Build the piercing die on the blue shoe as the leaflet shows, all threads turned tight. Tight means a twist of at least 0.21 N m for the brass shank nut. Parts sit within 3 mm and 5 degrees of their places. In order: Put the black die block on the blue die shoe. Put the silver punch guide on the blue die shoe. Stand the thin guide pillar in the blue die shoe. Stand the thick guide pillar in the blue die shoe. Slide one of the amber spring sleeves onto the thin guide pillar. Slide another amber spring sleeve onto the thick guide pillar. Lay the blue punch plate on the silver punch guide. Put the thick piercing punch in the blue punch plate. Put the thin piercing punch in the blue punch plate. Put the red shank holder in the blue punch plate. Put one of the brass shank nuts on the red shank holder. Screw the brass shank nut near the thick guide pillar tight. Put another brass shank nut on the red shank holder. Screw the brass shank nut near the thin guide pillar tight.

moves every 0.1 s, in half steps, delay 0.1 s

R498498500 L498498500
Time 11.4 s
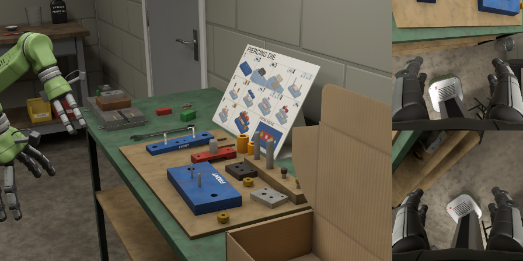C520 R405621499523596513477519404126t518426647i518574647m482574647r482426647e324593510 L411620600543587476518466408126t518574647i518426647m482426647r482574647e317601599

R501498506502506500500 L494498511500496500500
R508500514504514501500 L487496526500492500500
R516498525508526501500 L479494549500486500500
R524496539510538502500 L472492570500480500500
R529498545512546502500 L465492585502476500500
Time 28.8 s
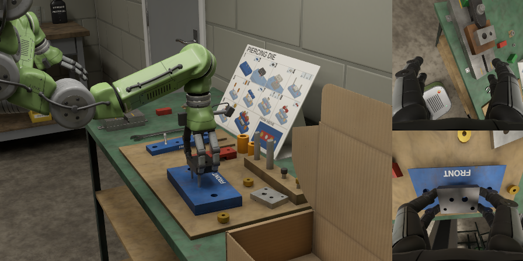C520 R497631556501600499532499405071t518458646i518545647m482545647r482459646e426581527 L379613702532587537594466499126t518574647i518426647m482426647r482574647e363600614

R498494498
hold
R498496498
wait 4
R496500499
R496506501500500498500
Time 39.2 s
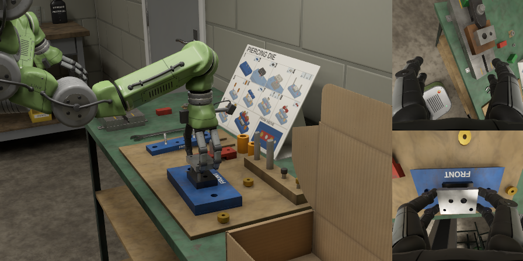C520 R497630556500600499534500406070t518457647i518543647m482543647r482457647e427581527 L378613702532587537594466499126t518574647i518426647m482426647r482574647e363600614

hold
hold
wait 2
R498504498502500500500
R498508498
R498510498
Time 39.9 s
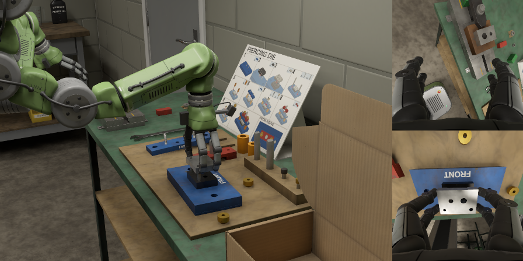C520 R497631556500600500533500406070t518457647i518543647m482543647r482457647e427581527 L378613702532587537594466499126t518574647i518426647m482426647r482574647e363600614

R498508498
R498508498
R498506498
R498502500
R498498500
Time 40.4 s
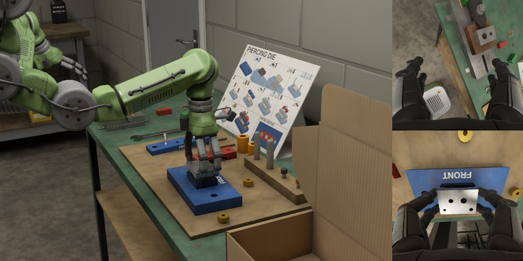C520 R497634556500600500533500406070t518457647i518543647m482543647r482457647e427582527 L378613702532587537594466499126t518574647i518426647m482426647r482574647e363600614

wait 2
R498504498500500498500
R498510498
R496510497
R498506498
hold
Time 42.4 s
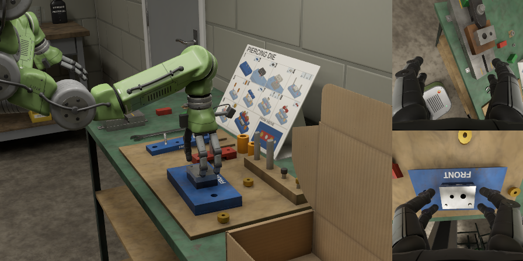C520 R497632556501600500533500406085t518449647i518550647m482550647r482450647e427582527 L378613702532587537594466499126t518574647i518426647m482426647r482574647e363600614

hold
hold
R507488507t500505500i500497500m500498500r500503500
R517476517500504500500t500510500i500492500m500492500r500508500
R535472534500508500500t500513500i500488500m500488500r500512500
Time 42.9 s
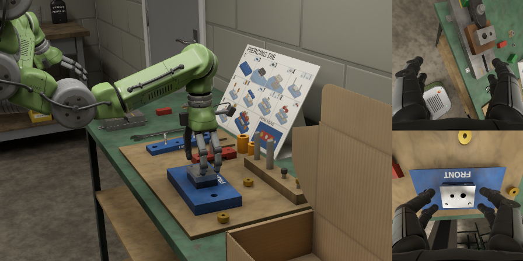C520 R498630557500600500533500406083t518450647i518550647m482550647r482450647e427581527 L378613702532587537594466499126t518574647i518426647m482426647r482574647e363600614

R552474550500512500500t500509500i500488500m500488500r500512500
R565474560500514500500t500505500i500488500m500488500r500512500
R568472564500516500500t500507500i500488500m500488500r500512500
R568470566500516498500t500512500i500488500m500488500r500512500
R568472566502516498500t500512500i500490500m500489500r500510500
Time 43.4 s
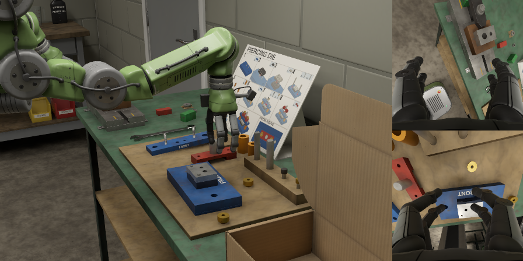C520 R512623571499600499522500402053t518464647i518533647m482533647r482467647e444573537 L378613702532587537594466499126t518574647i518426647m482426647r482574647e363600614

R564474564502514498500t500506500i500495500m500494500r500505500
R561480559502514498500t500502499m500498499
R545496544502510498500t500506498i500492498m500493498r500508498
R526510525500506498500t500503500i500498500m500499500r500502500
R510512510t500503500i500495499m500495500r500505499
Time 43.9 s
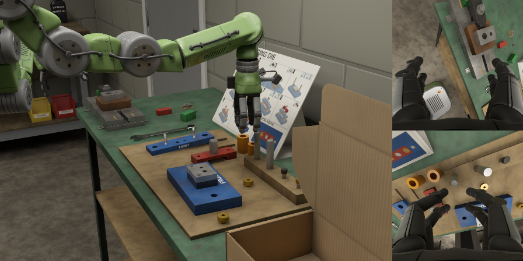C520 R529618587499600500510500400031t518476646i518523646m482523646r482477646e462559550 L378613702532587537594466499126t518574647i518426647m482426647r482574647e363600614

R502506500t500499501i500502501m500502501r500498501
hold
hold
hold
Rr500499500
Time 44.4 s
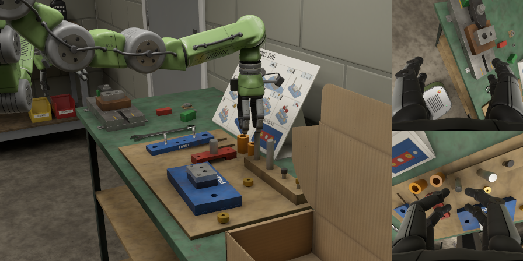C520 R531620589500600500508500400028t518478647i518522647m482522647r482478647e463558551 L378613702532587537594466499126t518574647i518426647m482426647r482574647e363600614

hold
hold
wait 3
R499498496
hold
hold
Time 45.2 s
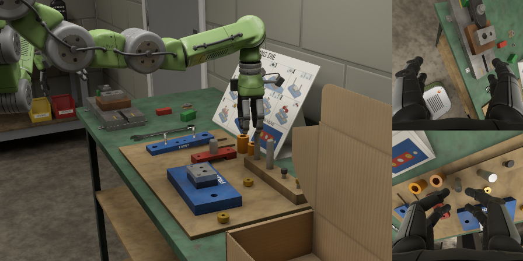C520 R531620589500600500509500400028t518478647i518522647m482522647r482478647e463558551 L378613702532587537594466499126t518574647i518426647m482426647r482574647e363600614

hold
R497518495t500505500i500495500m500495500r500505500
R495534493502502498500
R497534493t500505500i500494500m500495500r500505500
R499522496500500500500t500505500i500494500m500495500r500506500
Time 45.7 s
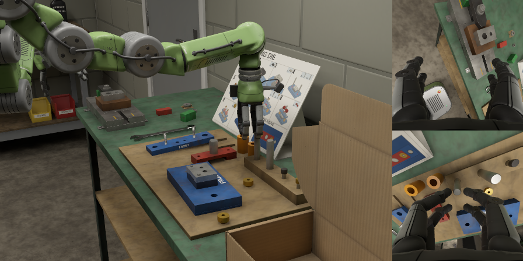C520 R530625588500600500508500400020t518482647i518518647m482518647r482481647e463561550 L378613702532587537594466499126t518574647i518426647m482426647r482574647e363600614

R498510498t500505500i500494500m500495500r500505500
Rt500505500i500494500m500495500r500506500
Rt500500499i500499500m500495500r500506500
Rt500500499m500495500r500506500
Rm500495500r500506500
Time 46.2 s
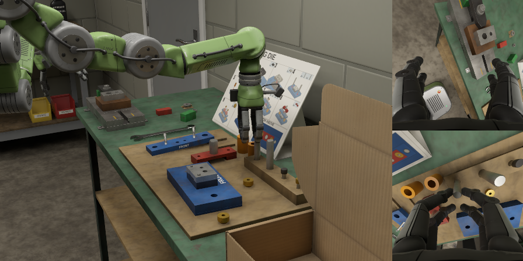C520 R530628588500600500508500400014t518485647i518514648m482512647r482489647e463561550 L378613702532587537594466499126t518574647i518426647m482426647r482574647e363600614

Rm500495500r500506500
Rm500495500
Rt500504498i500492497m500495497r500505497
Rt500508497i500486494m500489494r500511494
Rt500512495i500481491m500485491r500516490
Ri500483493r500515492
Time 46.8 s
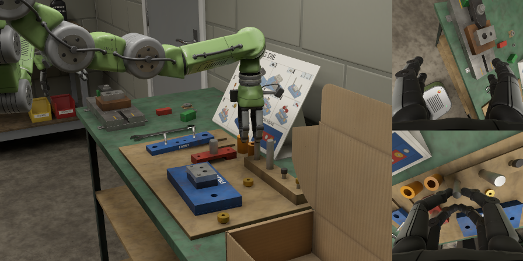C520 R530628588500600500508500400012t518485646i518513647m482507646r482495646e463561550 L378613702532587537594466499126t518574647i518426647m482426647r482574647e363600614

hold
Rm500486493
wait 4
R498496498
R498484498
R498468498
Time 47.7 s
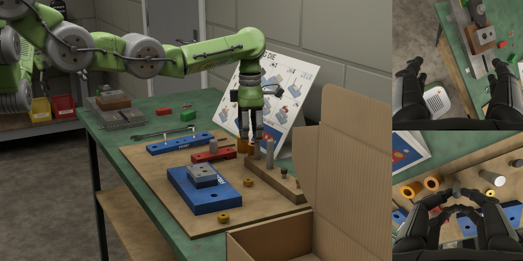C520 R530628588500600500508500400011t518486646i518512647m482506645r482495646e463561550 L378613702532587537594466499126t518574647i518426647m482426647r482574647e362600614

R496456497
R493452493
R484456473500504500500
R470466450500508500500
R455474429500512500500
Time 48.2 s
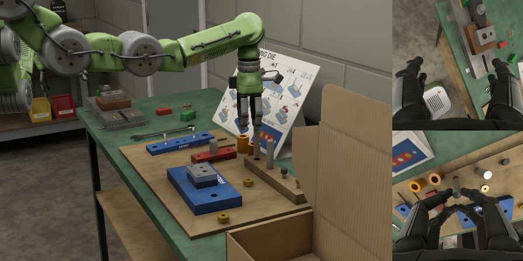C520 R529617586500600500507500400011t518486646i518512647m482506645r482495646e461560549 L378613702532587537594466499126t518574647i518426647m482426647r482574647e363600614

R447478416500514502500
R443480409500516502500
R443480409500516502500
R443482409498516502500
R444484409498516502500
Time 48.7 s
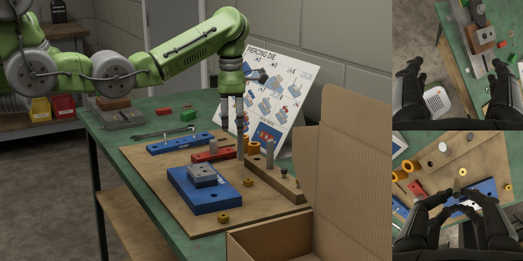C520 R516611564501600501494501400011t518486646i518512647m482506645r482495646e446569535 L378613702532587537594466499126t518574647i518426647m482426647r482574647e363600614

R444492411500516502500e442500458
R445504416500514502500e442502462 Le500500500
R454522427498512502500
R465536443498510502500
R478536464498506502500
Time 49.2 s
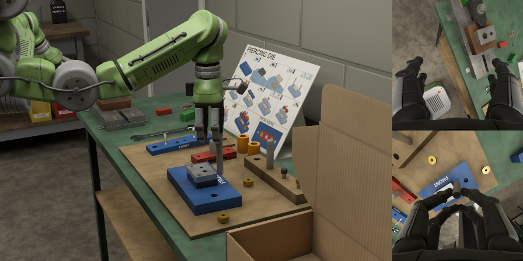C520 R502611542501600501480501402011t518486646i518512647m482506645r482495646e430572523 L378614702532587537594466499126t518574647i518426647m482426647r482574647e363600614

R487534480498504502500
R495520491
R497508495
hold
hold
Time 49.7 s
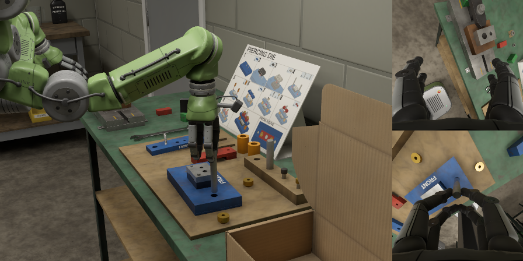C520 R499619536500600500476500403011t518486646i518512647m482506645r482495646e426576521 L379613702532587537594466499126t518574647i518426647m482426647r482574647e363600614

R498498500
hold
hold
hold
hold
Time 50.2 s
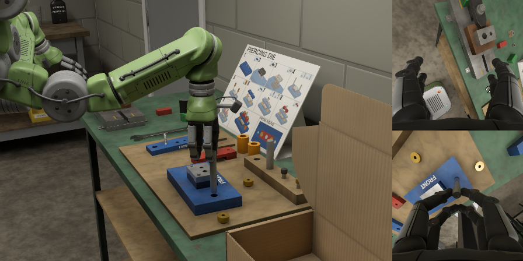C520 R499619536500600500476500403011t518486646i518512647m482506645r482495646e426576522 L378613702532587537594466499126t518574647i518426647m482426647r482574647e363600614

hold
R498498500
hold
hold
hold
R500502498
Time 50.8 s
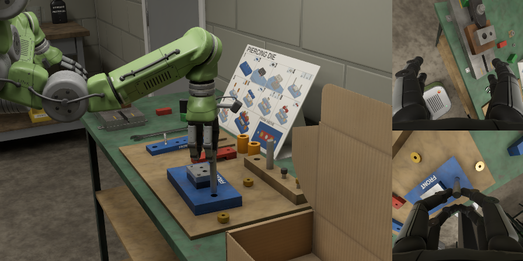C520 R499619537500600500476500403011t518486646i518512647m482506645r482495646e426576522 L378613702532587537594466499126t518574647i518426647m482426647r482574647e363600614

R500508498
R498508498
R498508500
R498506500
R498504498
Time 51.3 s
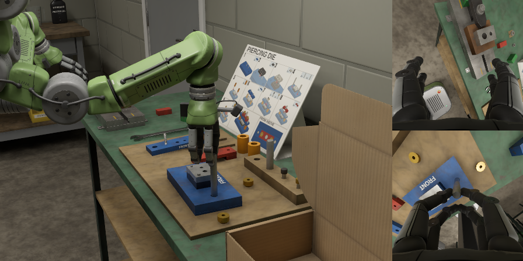C520 R499621537500600500476500403011t518486646i518512647m482506645r482495646e426577522 L378613702532587537594466499126t518574647i518426647m482426647r482574647e363600614

R498502498
hold
hold
R498504500
R496512499
R496516499
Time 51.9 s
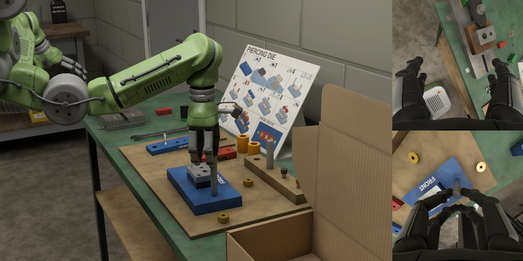C520 R499622537500600500476500403011t518486646i518512647m482506645r482495646e425578522 L378613702532587537594466499126t518574647i518426647m482426647r482574647e363600614

R498514500
R498512500
R498508498
hold
hold
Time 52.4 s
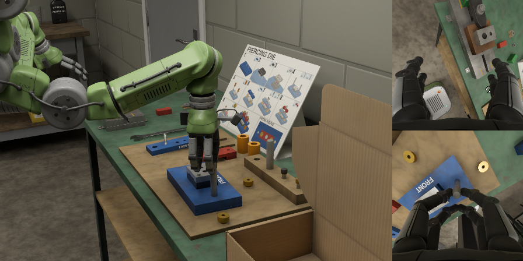C520 R499626537500600500476500403011t518486646i518512647m482506645r482495646e425580521 L378613702532587537594466499126t518574647i518426647m482426647r482574647e363600614

hold
Rt500506498i500492497m500493497r500507497
R498498500t500499500i500499500m500499500r500501500
Ri500501500m500501500r500499500
R498498500t500499500i500501500m500501500r500499500
Rt500498499i500502499m500502499r500498499
R498494498t500497500i500503500m500502500r500498500
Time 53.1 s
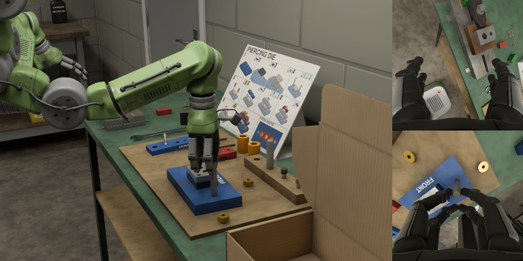C520 R499626537500600500476500403014t518484647i518514647m482508646r482493646e425580521 L378613702532587537594466499126t518574647i518426647m482426647r482574647e363600614

R498480498t500492500i500508500m500512500r500487500
R502466502t500492501i500509500m500514501r500484501
R517460517500498500500t500495501m500512501
R539460535t500499500
R556474552500498500500m500503500
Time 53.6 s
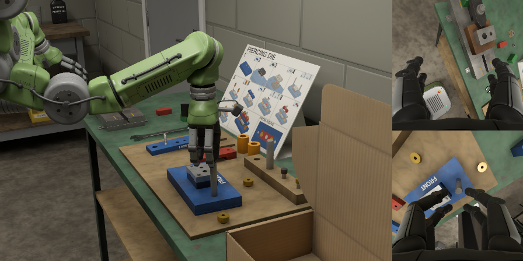C520 R500620538500600500477500403031t518475647i518523647m482521646r482479647e427576522 L378613702532587537594466499126t518574647i518426647m482426647r482574647e363600614

R568492562502496500500
R574500567502494500500r500499500
R573500569500496498500
R572498567500496498500
R570498567502496498500
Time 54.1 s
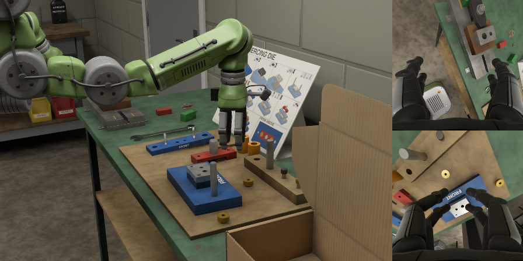C520 R519617556499600499480499402032t518476647i518524647m482524646r482476647e447570532 L379613702532587537594466499126t518574647i518426647m482426647r482574647e363600614

R568498566503496496500
R563500559
R546510542503498496500
R528518525
R512516510
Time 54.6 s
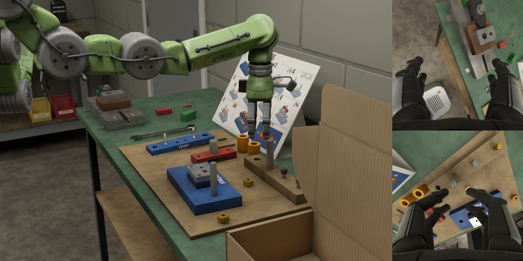C520 R536618572499600500484500401032t518476647i518524647m482524646r482476647e465559543 L378613702532587537594466499126t518574647i518426647m482426647r482574647e363600614

R502506500
R498502498500500498500
hold
hold
hold
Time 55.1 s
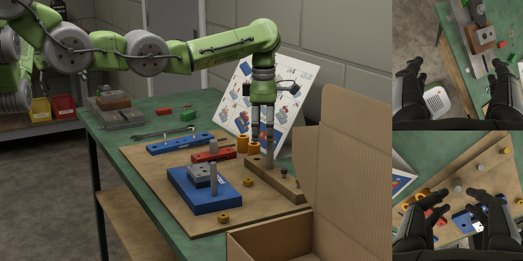C520 R538621574500600500484500401032t518476647i518524647m482524646r482476647e466558544 L378613702532587537594466499126t518574647i518426647m482426647r482574647e363600614

R497516495t500505500i500495500m500495500r500506500
R495534493
R497534493500498500500t500505500i500495500
R498520498t500505500i500495500m500495500r500506500
R498510498t500505500i500495500m500495500r500506500
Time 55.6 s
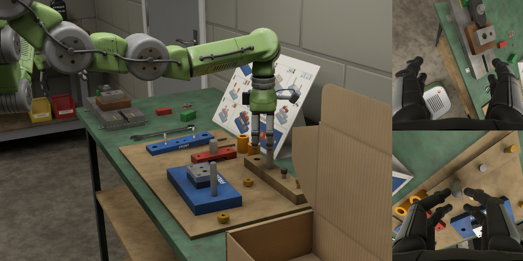C520 R537627573500600500485500401022t518481646i518519647m482519646r482482647e466561543 L378613702532587537594466499126t518574647i518426647m482426647r482574647e362600614

Rt500505500i500495500r500506500
Rt500502500i500495500m500495500r500506500
Rt500499500i500500499m500495500r500506500
Ri500500499m500495500r500506499
Rm500495500r500506499
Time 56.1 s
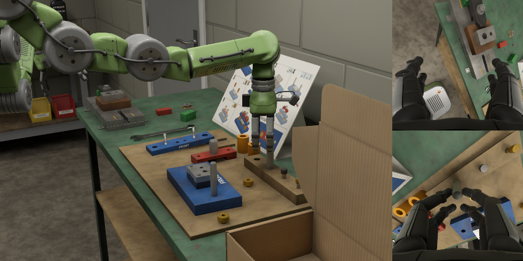C520 R537628573500600500485500401017t518483647i518516647m482512647r482490647e466561543 L378613702532587537594466499126t518574647i518426647m482426647r482574647e363600614

Rm500495500r500505500
Rm500495500
Rt500502499i500499499m500498499r500501499
Rt500507498i500492497m500492496r500508496
Rt500511496i500486495m500486493r500514493
Rt500512496i500483494m500484492r500517492
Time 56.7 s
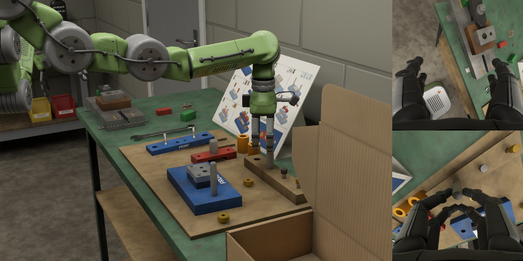C520 R537628573500600500485500401015t518485646i518516646m482507646r482495646e466561543 L378613702532587537594466499126t518574647i518426647m482426647r482574647e363600614

Rr500516492
hold
Rt500511495
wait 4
R498496498
R498484498
R498468498
R496454497
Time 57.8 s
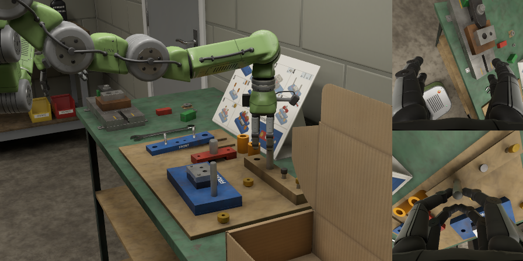C520 R537627573500600500485500401013t518486646i518515646m482507646r482496646e466561543 L378613702532587537594466499126t518574647i518426647m482426647r482574647e363600614

R492448499
R467460501500496500500
R439474502500494500500
R415488502500490500500
R400492503500488500500
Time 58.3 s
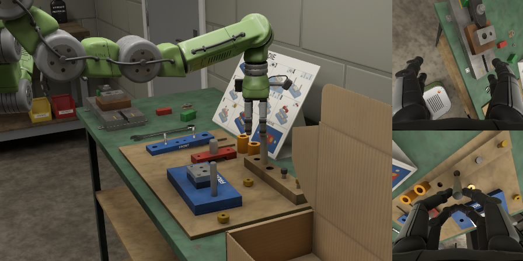C520 R531617573500600500487500401013t518486646i518515646m482507646r482496646e460562542 L379613702532587537594466499126t518574647i518426647m482426647r482574647e363600614

R394496504500488502500
R391496506500488502500
R393498506498488502500
R398498505498488502500
R408498503500488502500
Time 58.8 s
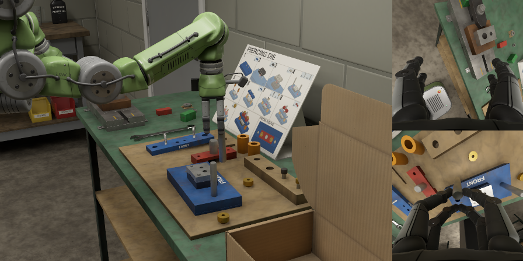C520 R503616575501600500498500400013t518486646i518515646m482507646r482496646e437572537 L378613702532587537594466499126t518574647i518426647m482426647r482574647e363600614

R423500501500490502500
R445508501500494502500
R467516501500496502500
R486514500
R496506499
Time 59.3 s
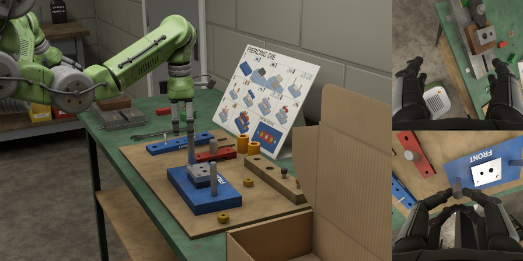C520 R485617576501600500506500400013t518486646i518515646m482507646r482496646e424576532 L378613702532587537594466499126t518574647i518426647m482426647r482574647e363600614

R500502498
hold
hold
Rt500510496i500483493
hold
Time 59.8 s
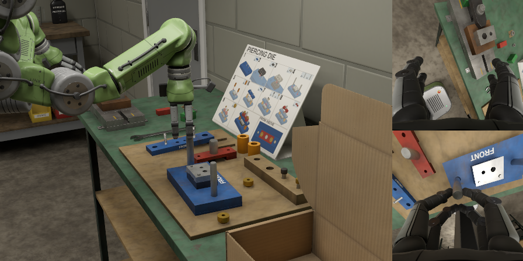C520 R485619576500600500506500400013t518486646i518515646m482507646r482496646e424576532 L378613702532587537594466499126t518574647i518426647m482426647r482574647e363600614

hold
R499504496
R499508494
R499508496
R498506498
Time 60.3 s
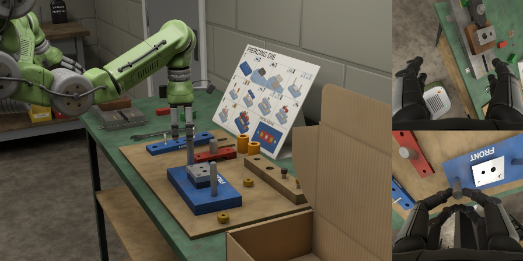C520 R485620575500600500506500400013t518486646i518515646m482507646r482496646e424577532 L378613702532587537594466499126t518574647i518426647m482426647r482574647e363600614

R498506498
R498504498
R498502498
hold
hold
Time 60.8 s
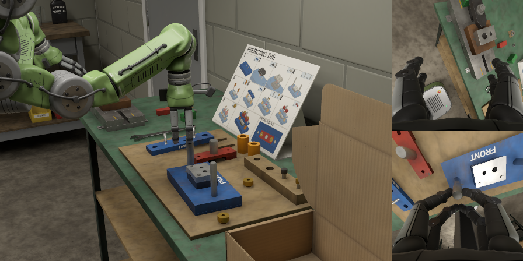C520 R485622575500600500506500400013t518486646i518515646m482507646r482496646e423578532 L378613702532587537594466499126t518574647i518426647m482426647r482574647e363600614

hold
R498504498
R498510500
R498514500
R498514500
R498510498
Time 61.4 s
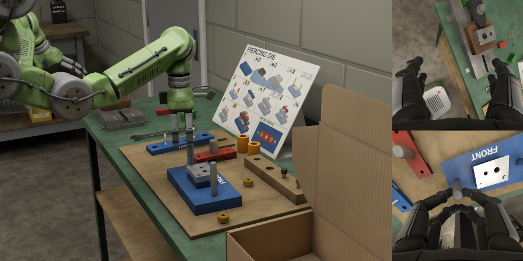C520 R485624575500600500506500400013t518485646i518515646m482507646r482496646e423579532 L378613702532587537594466499126t518574647i518426647m482426647r482574647e363600614

R498506498
R498502498
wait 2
Rt500505498i500491497m500492496r500508496
Rt500499500i500499500m500499500r500501500
R498496498i500501500m500501500r500499500
